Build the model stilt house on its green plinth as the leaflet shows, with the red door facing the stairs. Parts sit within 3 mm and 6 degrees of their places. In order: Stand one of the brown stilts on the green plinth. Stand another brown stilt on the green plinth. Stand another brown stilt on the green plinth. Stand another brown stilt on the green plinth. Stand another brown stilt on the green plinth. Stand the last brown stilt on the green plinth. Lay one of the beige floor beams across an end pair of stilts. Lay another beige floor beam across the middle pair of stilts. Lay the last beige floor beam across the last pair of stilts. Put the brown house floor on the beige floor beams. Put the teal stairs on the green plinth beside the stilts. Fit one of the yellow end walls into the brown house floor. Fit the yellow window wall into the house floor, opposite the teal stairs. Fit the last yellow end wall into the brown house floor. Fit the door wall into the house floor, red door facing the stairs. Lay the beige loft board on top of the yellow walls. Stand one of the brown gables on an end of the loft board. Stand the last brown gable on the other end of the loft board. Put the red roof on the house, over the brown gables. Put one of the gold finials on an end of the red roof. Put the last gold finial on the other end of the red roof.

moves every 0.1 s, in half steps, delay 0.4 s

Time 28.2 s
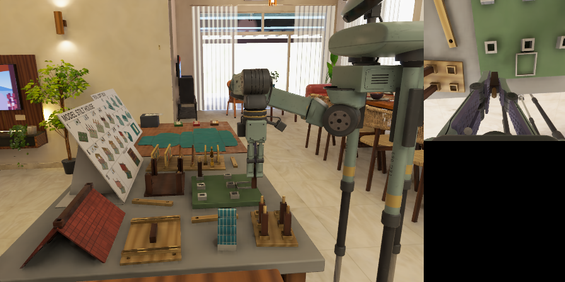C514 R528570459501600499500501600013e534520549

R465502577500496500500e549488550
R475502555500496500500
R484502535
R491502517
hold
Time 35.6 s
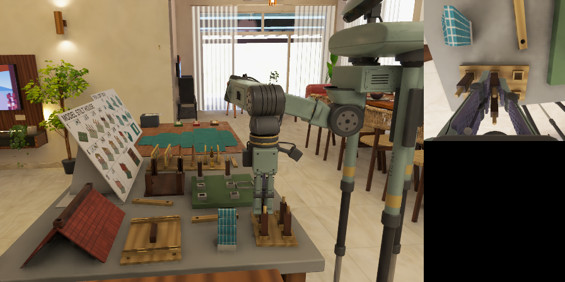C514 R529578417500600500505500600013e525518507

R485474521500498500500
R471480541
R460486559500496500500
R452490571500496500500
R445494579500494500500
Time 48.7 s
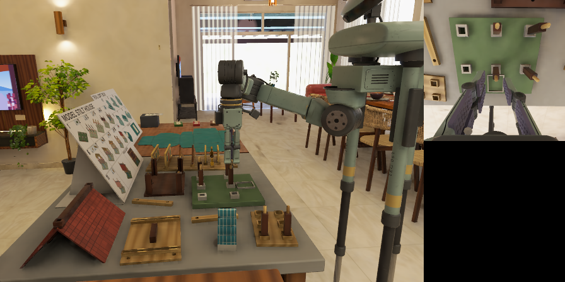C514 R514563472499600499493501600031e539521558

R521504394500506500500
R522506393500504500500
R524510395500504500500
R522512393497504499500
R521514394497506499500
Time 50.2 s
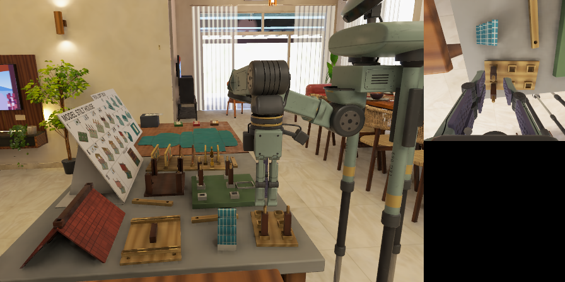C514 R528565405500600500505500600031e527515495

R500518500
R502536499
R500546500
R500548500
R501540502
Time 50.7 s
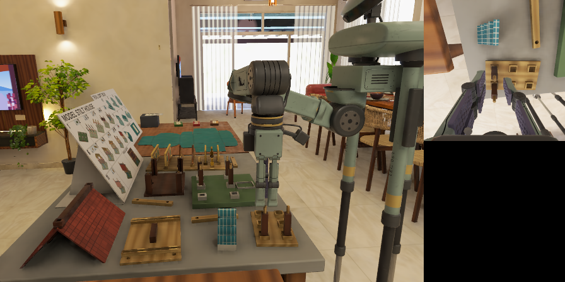C514 R528565404500600500505500600031e527515494

R500530500
R500512500
hold
R500500500
R500500500500502500476
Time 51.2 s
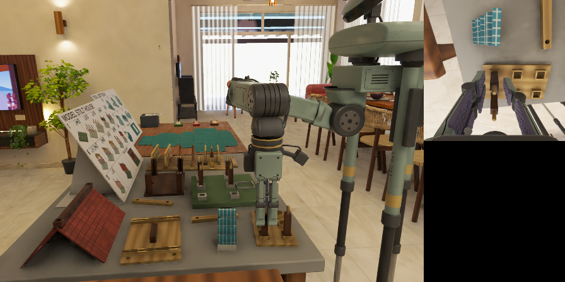C514 R528577405500600500505500600031e525520495

hold
hold
hold
hold
hold
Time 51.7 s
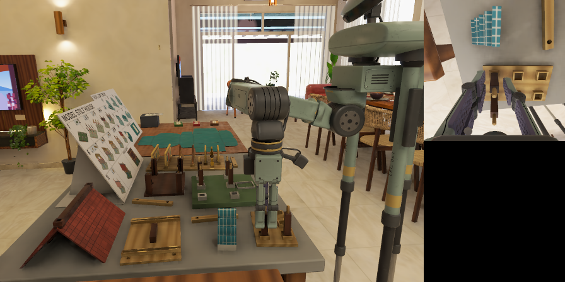C514 R528578405500600500505500600029e525520495

hold
hold
hold
hold
R500484500
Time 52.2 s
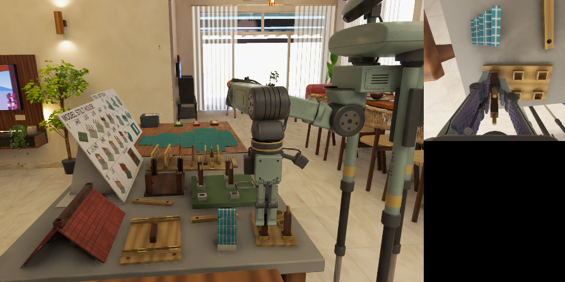C514 R528578405500600500506500600013e525520495

R498470501
R492466510500498500500
R483474522
R469482542500496500500
R454488560
R441492577502496499500
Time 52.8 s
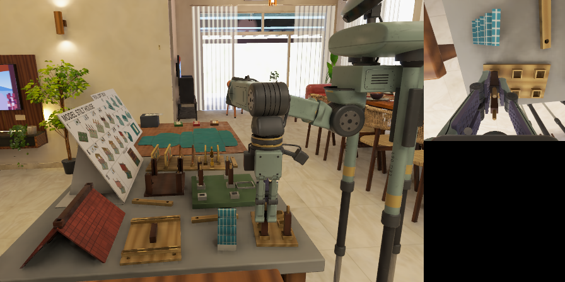C514 R528575405500600500506500600013e526519495

R438496584502494499500
R436498587500494500500
R432500589500494500500
R432502589500494500500
R435504586501494502500
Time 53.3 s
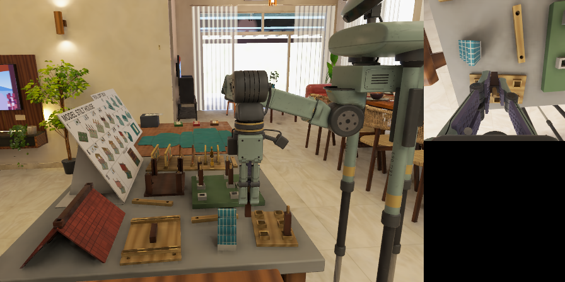C514 R518570417500600500503500600013e525518507

R441504580503494501500
R449502567502494499500
R463502550
R476502530
R491502512501500502500
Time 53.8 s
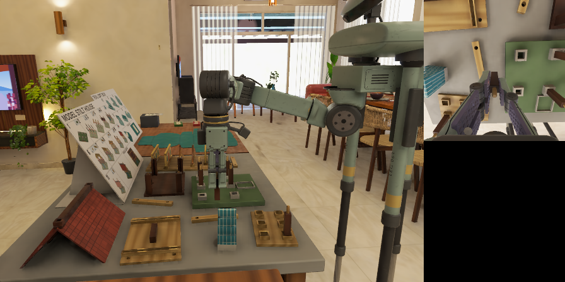C514 R501570441500600499497501600013e526520528

R498502504
hold
hold
R500506500
R500512500501498502500
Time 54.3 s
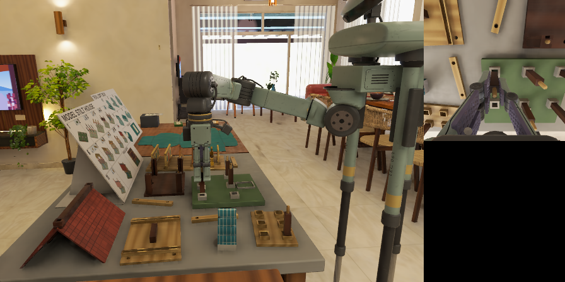C514 R492571453501600500494500600013e528522535

R500516500
R500516500
R500516500
R500516500
hold
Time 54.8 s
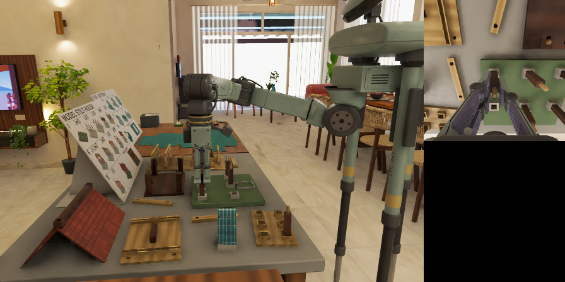C514 R492572453499600501493499600013e528522535

hold
R500500500
hold
R500500500500500500515
hold
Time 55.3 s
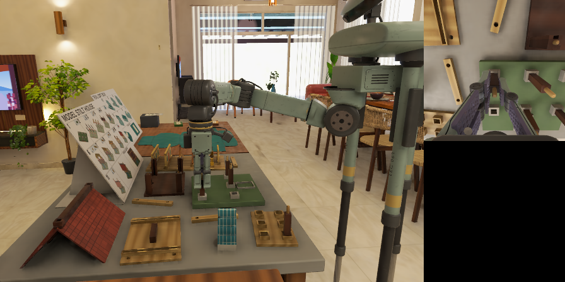C514 R492576453499600501493499600013e527524535

hold
hold
hold
hold
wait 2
R500476500
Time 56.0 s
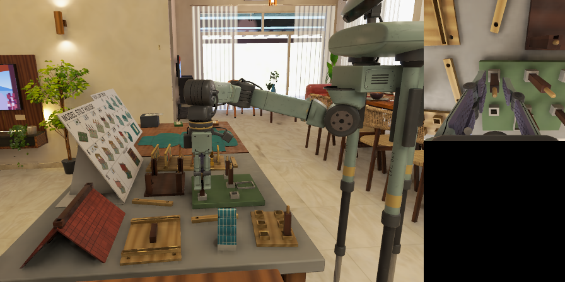C514 R492576453499600501493499600028e527524536

R500452500500500500503
R502438496
R508440493
R520450479500502500500
R536464462500504500500
R558478442500504500500
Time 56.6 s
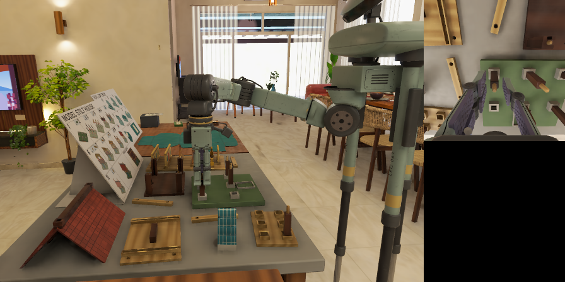C514 R492571453499600501493499600028e528521535

R572488429500504500500
R578496421499506498500
R580504420499506498500
R580510420500506500500
R582514419500506500500
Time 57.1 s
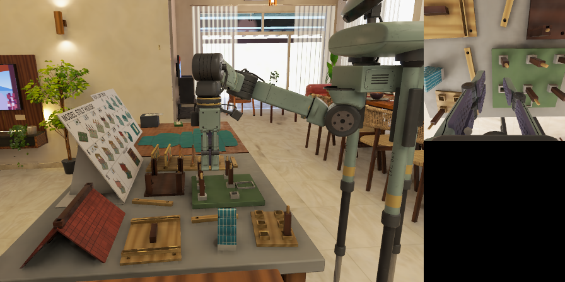C514 R500559445499600500495500600031e528515529

R580514420499506498500e502490429
R580516420499504498500
R573516426497504499500
R566516435497504499500
R543514455
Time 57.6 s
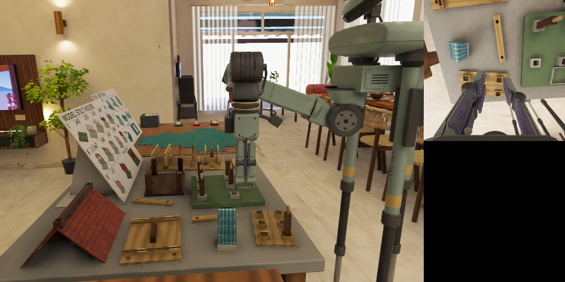C514 R521560423499600501501499600031e527512512

R527510472500502500500
R512506488
hold
R500500500
hold
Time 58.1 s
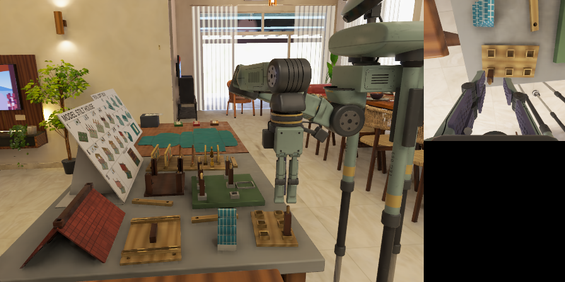C514 R539565405500600500504500600031e528511495

R500502500
R500516500
R500534500
R500546500
R500548500
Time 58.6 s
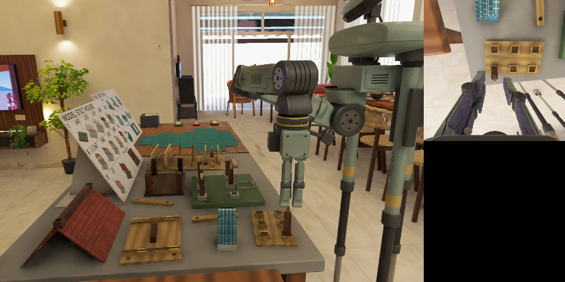C514 R540565404500600500505500600031e529511493

R498538501
R500528500
R500514500
hold
hold
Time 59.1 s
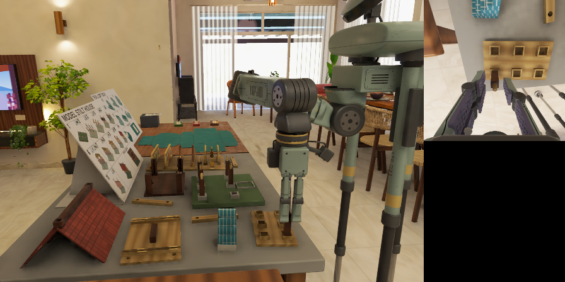C514 R540575404500600500505500600031e527515493

R500500500500500500476
hold
hold
hold
hold
hold
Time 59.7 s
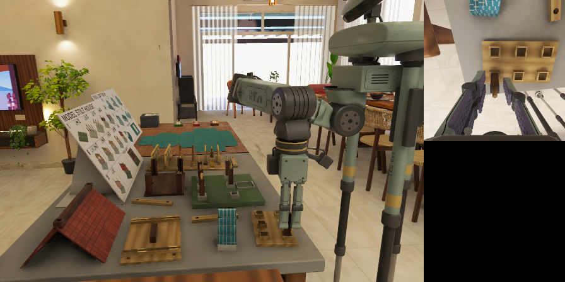C514 R540578404500600500505500600028e527517493

hold
hold
hold
hold
R500484500
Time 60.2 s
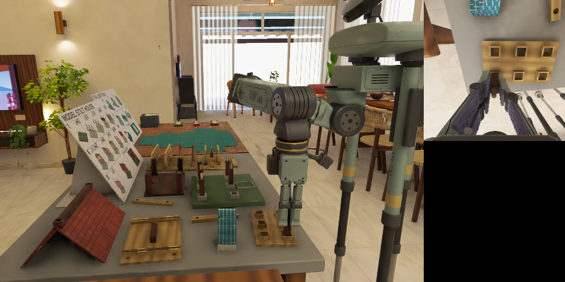C514 R540578404500600500505500600013e527517493

R499470503
R494468510
R488476523500498500500
R477482544
R468488563500496500500
R459490580500494500500
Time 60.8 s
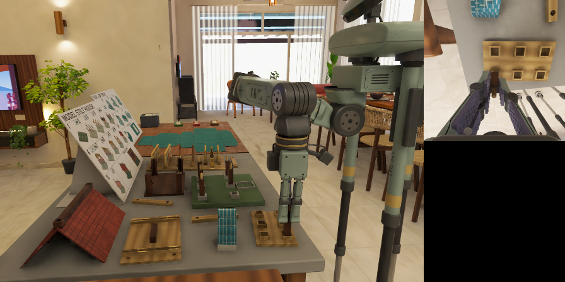C514 R540575404500600500505500600013e527515493

R454496590502494499500
R454498590502494499500
R452500591502494499500
R454500590500494500500
R454502590500494500500
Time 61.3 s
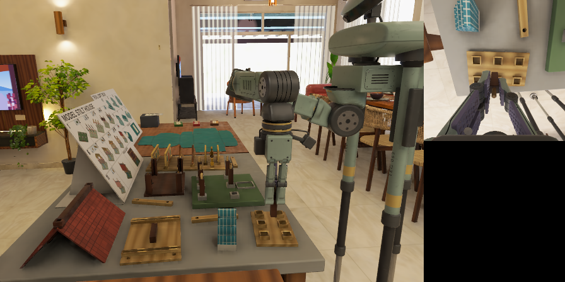C514 R534570417499600499502501600013e526514508

R458504581502494499500
R462504574
R473504553503496501500
R485502533
R492502514
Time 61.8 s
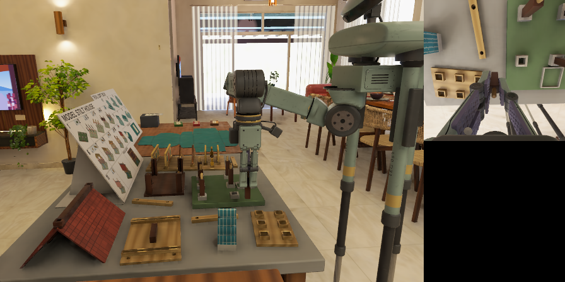C514 R521570442500600499496501600013e528517532

hold
hold
hold
R500506500497500499500
R500512500496500500500
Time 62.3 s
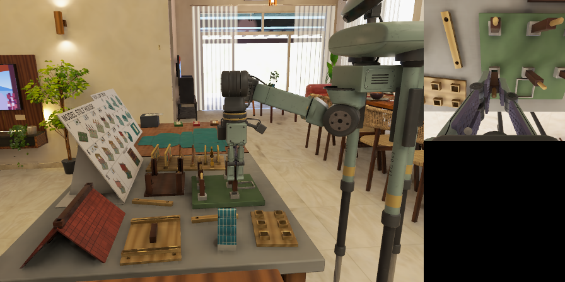C514 R515571454500600500493500600013e531519543

R500516500
R502516499
R500516500
R500516500
hold
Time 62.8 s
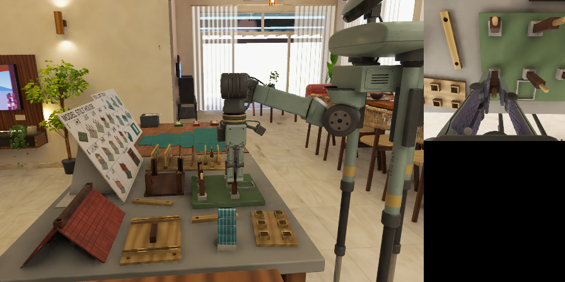C514 R515572454500600498493502600013e531520544

hold
hold
R500500500500500500515
hold
hold
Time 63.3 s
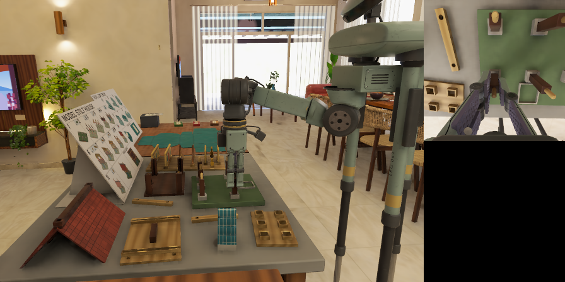C514 R515576454500600499493501600013e531522544

hold
hold
hold
hold
hold
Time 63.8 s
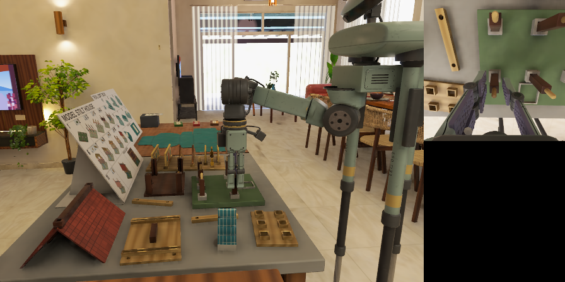C514 R515576454500600499493501600028e531522544

R500474500500500500504
R500448500
R499446498
R492462495
R473488486500498500500
R456510473500496500500
R444530449502492499500
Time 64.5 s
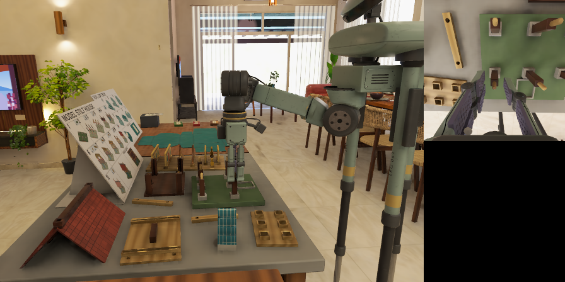C514 R515569454500600498493502600032e532519544

R440542426502490499500
R457550416501490502500
R479552417501492502500
R494546436501494502500
R500540458
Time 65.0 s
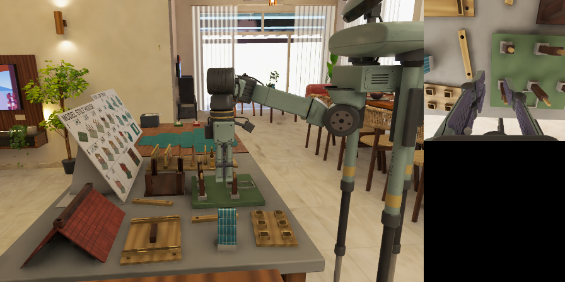C514 R505570446501600499489501599032e529519536

R500522481
hold
hold
hold
R502516499
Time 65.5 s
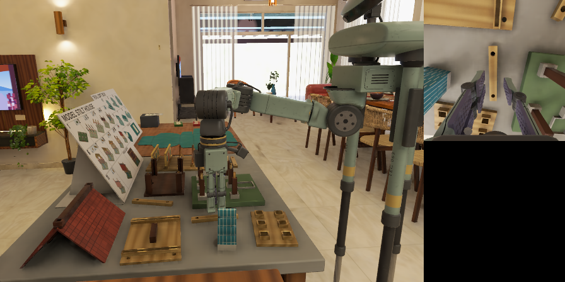C514 R501582430501600501484499599032e523525517

R502532499498498501500
R502536499
R500526500
R500514500
hold
hold
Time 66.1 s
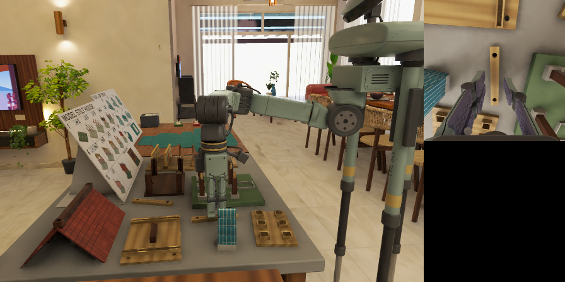C514 R501585429500600500484500599032e523527517

R500500500500500500476
hold
hold
hold
hold
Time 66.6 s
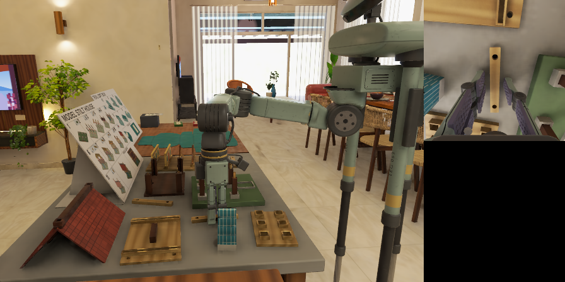C514 R501589429500600499483500599032e523529517

hold
hold
hold
hold
hold
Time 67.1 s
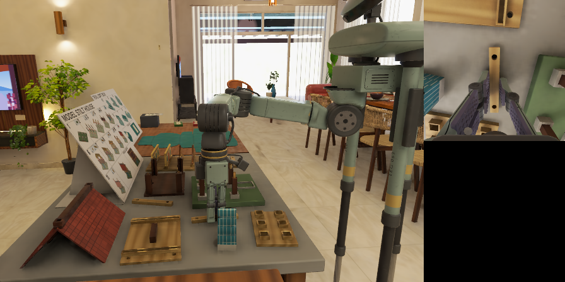C514 R501589429500600499483500599015e523529517

R501474509500502500500
R502448520
R503428536500504500500
R505422551500506500500
R507420563500508500500
R511428568502508499500
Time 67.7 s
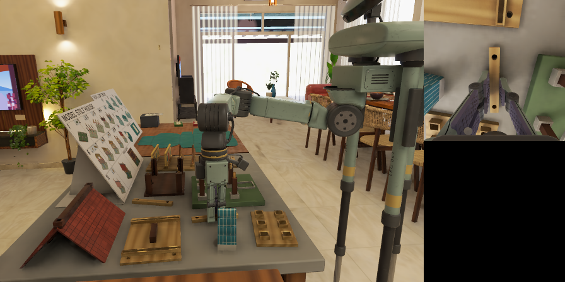C514 R501587430500600500484500599015e523528518

R508446565502508499500
R506464557502508499500
R504488542
R504504526
R502508511499502498500
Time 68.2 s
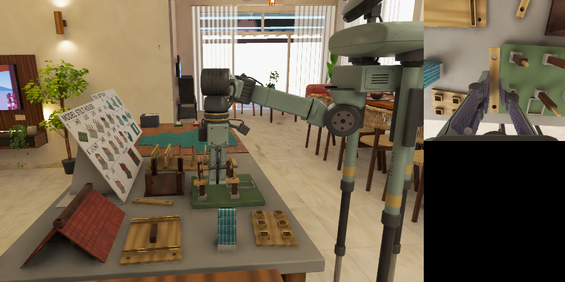C514 R503567444499600499489501599015e527518531

hold
hold
hold
R498508501503500501500
R498516501
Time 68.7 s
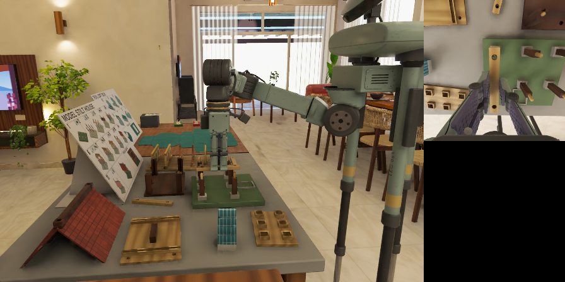C514 R504563453499600499493501600015e531517539

R500520500
R500520500
R498520501
R500520500
R500514500
